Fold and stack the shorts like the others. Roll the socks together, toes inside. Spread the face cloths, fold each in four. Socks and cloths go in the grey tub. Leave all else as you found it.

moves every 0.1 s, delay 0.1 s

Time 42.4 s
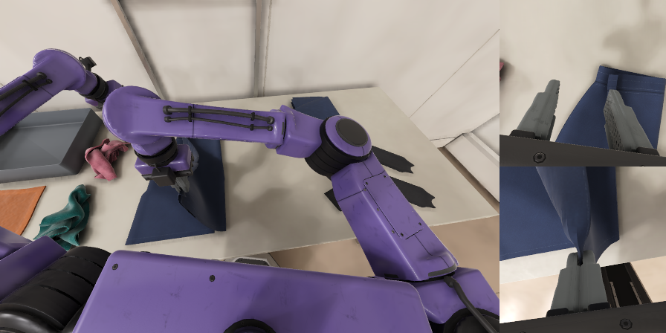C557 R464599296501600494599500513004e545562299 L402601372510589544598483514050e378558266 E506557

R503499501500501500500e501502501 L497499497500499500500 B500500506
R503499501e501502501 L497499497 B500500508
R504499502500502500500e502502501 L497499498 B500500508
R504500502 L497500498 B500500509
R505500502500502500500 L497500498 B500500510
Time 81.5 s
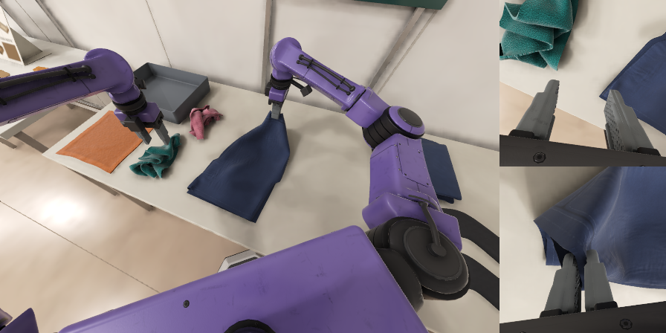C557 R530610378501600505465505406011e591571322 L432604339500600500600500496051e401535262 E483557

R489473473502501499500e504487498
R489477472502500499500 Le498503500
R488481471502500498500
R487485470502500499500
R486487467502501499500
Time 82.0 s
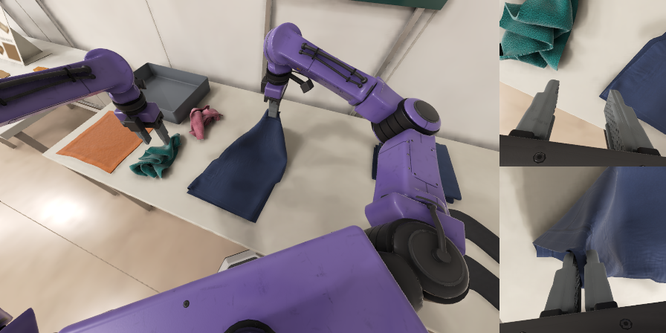C557 R525600367503600508464509407011e593566321 L432604339500600500600500496051e400536262 E483557

R485488465502501499500
R485489463502501499500
R485490462502500499500
R485491463502500499500
R485492464502500499500e496489500
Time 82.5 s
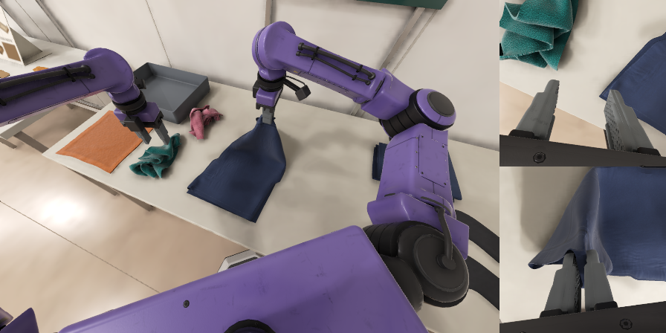C557 R519595353505599512464513408011e594560320 L432604339500600500600500496051e400536262 E483557

R487493467e493490501
R488494470502501499500e494491501
R490496476
R492497481502501499500
R495498488
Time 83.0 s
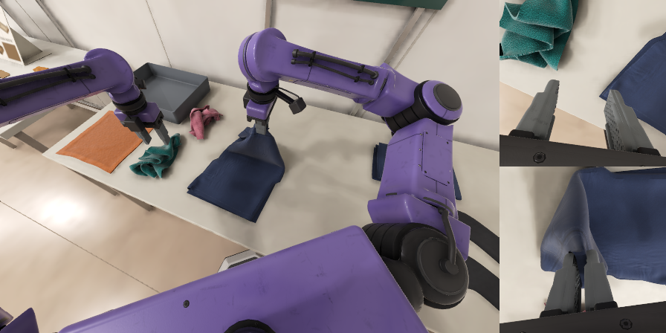C557 R514593340506599515463516409011e592557320 L432604339500600500600500496051e400536262 E483557

hold
hold
hold
hold
hold
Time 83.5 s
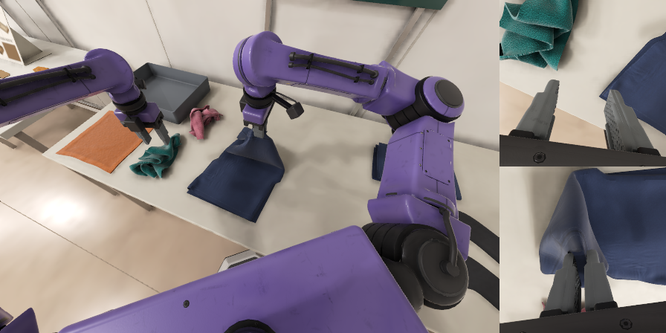C557 R513593338507599516463517409011e591556320 L432604339500600500600500496051e400536262 E483557

hold
hold
hold
hold
hold
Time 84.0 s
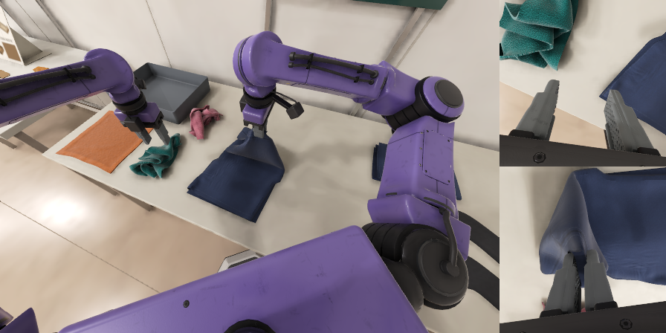C557 R513593338507599516463517409011e591556320 L432604339500600500600500496051e400536262 E483557

hold
hold
hold
hold
hold
hold
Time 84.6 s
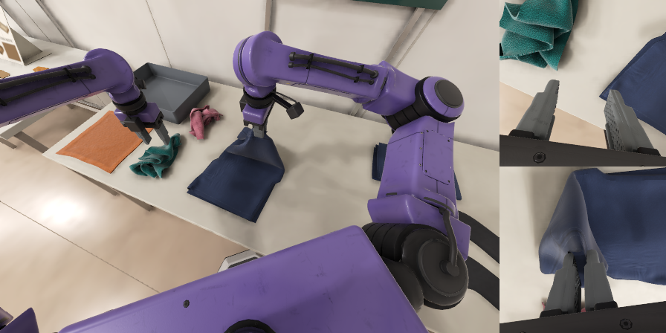C557 R513593338507599516463517409011e591556320 L432604339500600500600500496051e400536262 E483557

hold
R498500494501500500500
R495501488
R492503481502500499500
R490505477502500499500
R489507474502500499500
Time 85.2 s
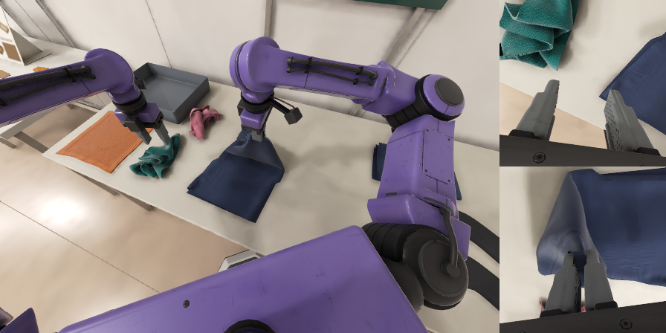C557 R511594333507598518463519409011e590554320 L432604339500600500600500496051e400536262 E483557

R488508472502501499500e489495503
R487510470e485496504
R486512468502501499500e483497505
R486513467
R486514467502500499500
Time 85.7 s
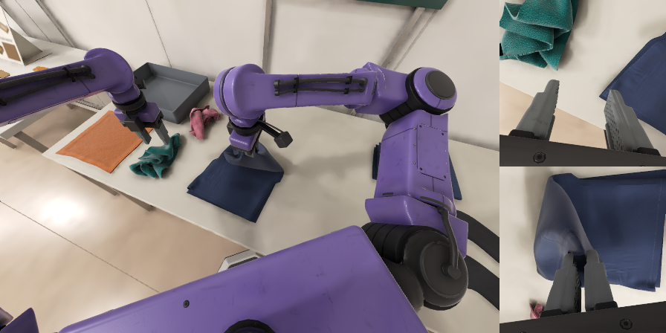C557 R506598321509597521462523410011e584552322 L432604339500600500600500496051e400536262 E483557

R486515467
R487516468502500499500
R488516469e475497504
R488517471e475499504
R488519472500501500500e475503505
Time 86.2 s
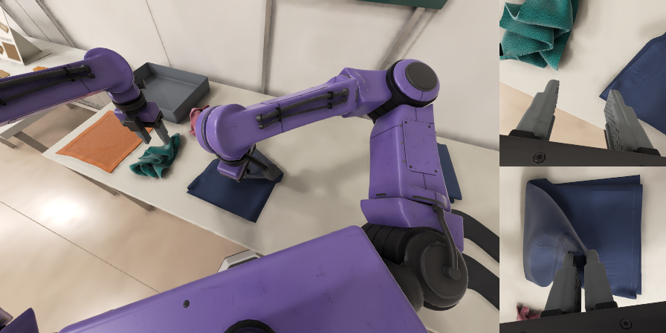C557 R501604308510597523462525411011e574550323 L432604339500600500600500496051e401536262 E483557

R489522473e474505504
R489526473e473507504
R489529472e472510504
R490531473e471512503
R490532475e472515503
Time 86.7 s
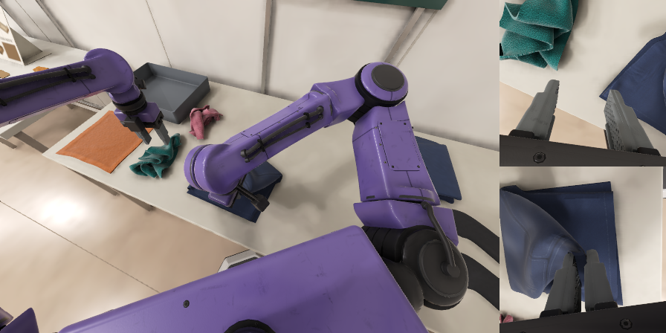C557 R496615297511597523461526411011e563553325 L432604339500600500600500496051e400536262 E483557

R491533478500501501500e475517503
R492534481e474519501
R494534484e478522501
R495535486500501500500e480521501
R496536488e483524501
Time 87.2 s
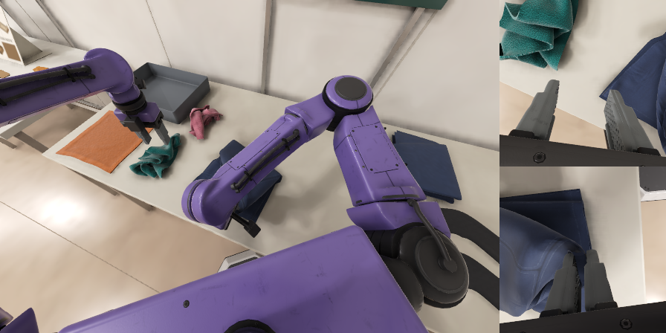C557 R493629289511597523460526412011e553560326 L432604339500600500600500496051e401536262 E483557

R496536490e486525501
R497532493500501501500
R498526494
R499517497
R500508498
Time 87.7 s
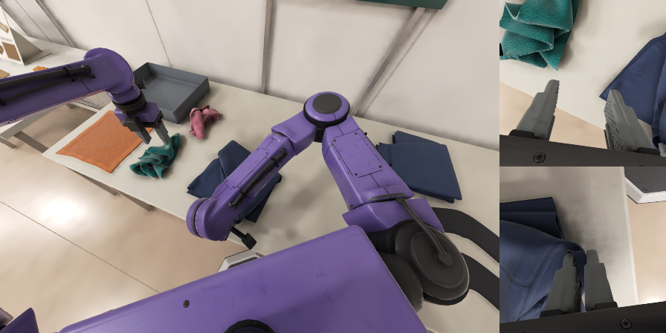C557 R492642286511597523459526413011e548568326 L432604339500600500600500496051e400536262 E483557

hold
hold
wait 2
R500500500500500500507
R500501499500500500510
R500501499500500500505
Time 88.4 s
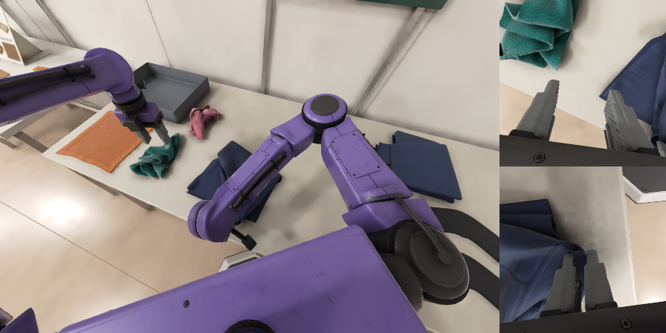C557 R492642286511597523459526412021e548569326 L432604339500600500600500496051e400536262 E483557

R500501498500500500505
R500501498
R500501497500500500508
hold
R500499498500500500503
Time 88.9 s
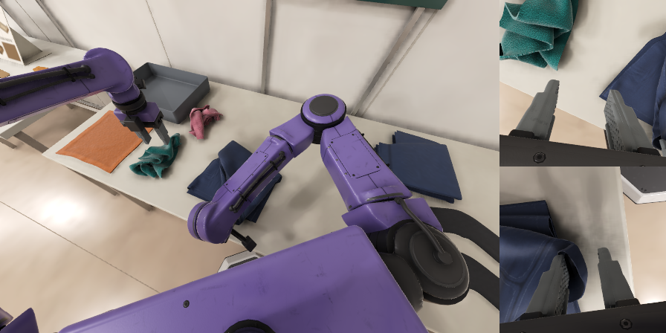C557 R492643285511597523459526412034e547569326 L432604339500600500600500496051e400536262 E483557

R500496498498500500500
R500491498497500501500
R500483498496500502500e511495502
R500474498495500503500e513492501
R500467498494500503500e517489502
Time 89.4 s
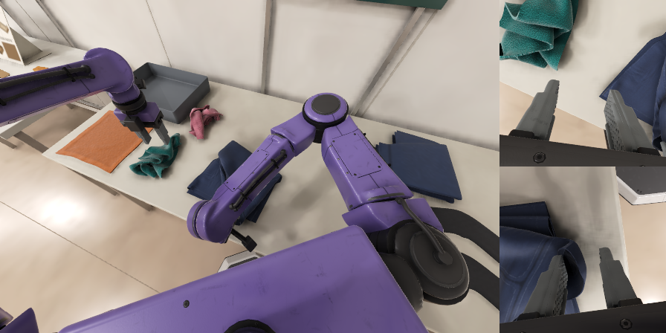C557 R492640284510597520459522412037e550567326 L432604339500600500600500496051e401536262 E483557

R500464498494500503503e515485500
R501466498495500502500e514483500
R502469499496500502500e514486500
R506473503496500501500
R509475507497500501500
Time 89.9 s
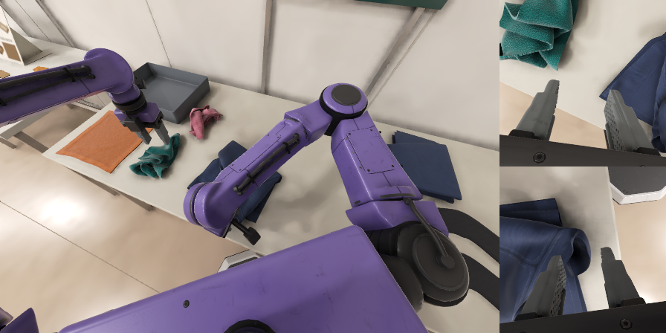C557 R492626284506599513458514410040e556562327 L432604339500600500600500496051e400536262 E483557

R515477513
R519477517498499501503
R524477521e542494497
R528477525498499501500e547499494
R532477528498499500500e553500492
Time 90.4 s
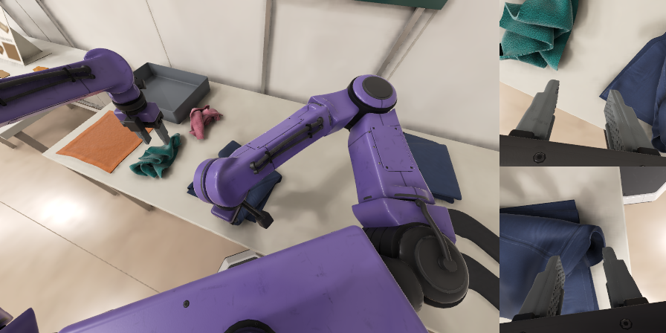C557 R500615291504599510459510409043e572558326 L432604339500600500600500496051e400536262 E483557

R534478532498499500500e556501488
R537478534498499500500e556501483
R538479536498499500503e556504480
R540479537e553505477
R541481538498500500500
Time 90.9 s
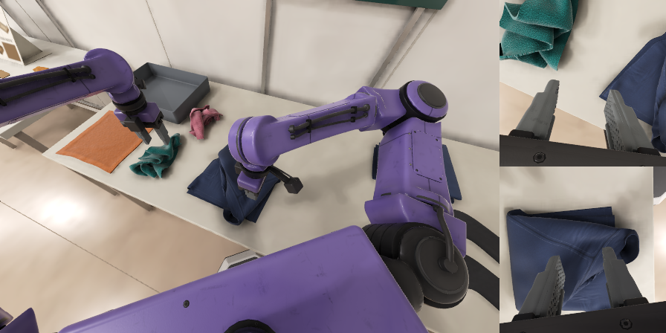C557 R513607303503600507460507409046e595560319 L432604339500600500600500496051e400536262 E483557

R541482538498500500500
R541483538498500500500
R540483537498499500500
R539484537499499500503
R536486535499499500500e523508480
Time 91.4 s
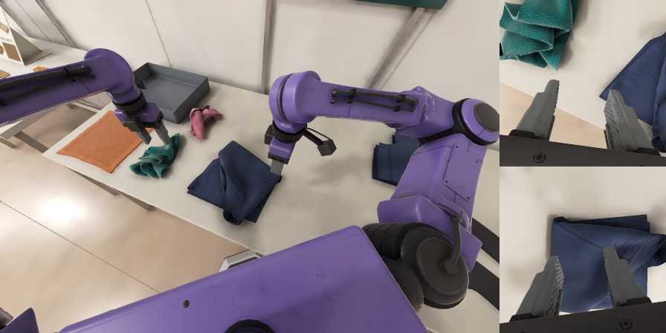C557 R531599320501600504461504408049e612562308 L432604339500600500600500496051e400536262 E483557

R534488533498499500500
R531490529
R528492527498500500500
R523494522499500501500
R519495518499500501500
